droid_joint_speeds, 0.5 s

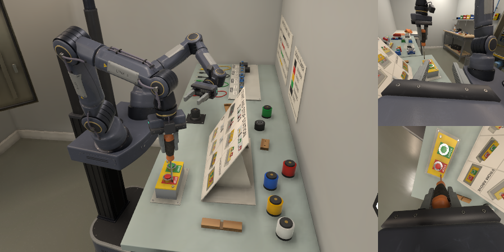R joints -7 10 -15 94 -18 74 51, 421 -326 225, 0 0 -100, 81 59 0, 32. L joints 47 54 64 108 23 54 73, 386 11 230, -25 -97 -8, -97 25 0, 56. Torso joints 520. Base. Camera 757 -1015 769, -31 80 -52, 94 33 -4

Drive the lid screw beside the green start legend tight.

[0.02, -0.10, 0.18, 0.08, -0.04, 0.06, -1.43, 1.00, 0.00, 0.00, 0.00, 0.00, 0.00, 0.00, 0.00, 0.49, 0.000, 0.000, 0.000, 0.000]
